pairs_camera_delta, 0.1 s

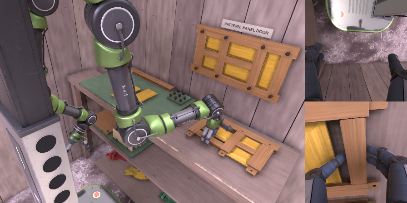R 277 182 1044, -7 85 53, -69 34 -64, 41, tips 0 -29 145, 12 29 146, -12 29 146. L -446 300 1255, -17 89 43, -67 22 -71, 126, tips 0 75 145, 12 -74 147, -12 -74 147. Base. Camera 1574, 5 -84 -54

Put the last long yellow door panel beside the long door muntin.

R: position x=+0 y=-11 z=-7 grip=+2 thumb thumb_x=+0 thumb_y=-2 thumb_z=+0 index index_x=+0 index_y=+0 index_z=+0 middle middle_x=+0 middle_y=+1 middle_z=+0 | L: position x=+0 y=+0 z=+0 | base forward=+0 left=+0 turn_left=+0.0
